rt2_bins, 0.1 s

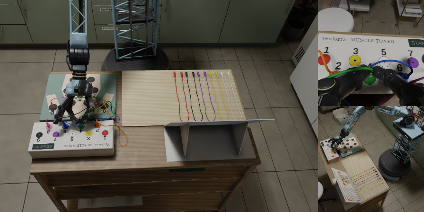R 936 -393 911, 70 -12 -70, -14 -99 3, 1, tips 0 -13 176, 30 95 176, 0 11 178, -30 95 176. Base. Camera 1691 -246 1970, -58 16 -80, 19 98 6

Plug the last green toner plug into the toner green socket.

0 128 128 126 128 128 128 255 128 128 128 128 128 128 128 128 128 128 128 128 128 128 128
